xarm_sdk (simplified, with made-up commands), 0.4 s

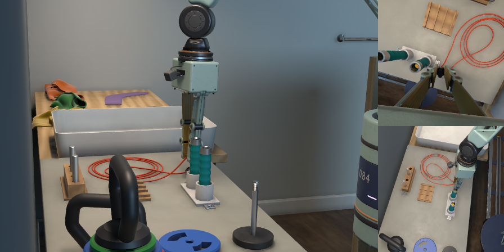R 594 -141 86, 4 3 -100, 16 -99 -3, 24. Camera 998 1250 494, -27 -94 -23, -96 27 2
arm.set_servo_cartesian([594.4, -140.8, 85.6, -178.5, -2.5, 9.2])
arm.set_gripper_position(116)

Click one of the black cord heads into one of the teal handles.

arm.set_servo_cartesian([610.0, -145.1, 108.7, -181.3, -9.8, -1.2])
arm.set_gripper_position(0)
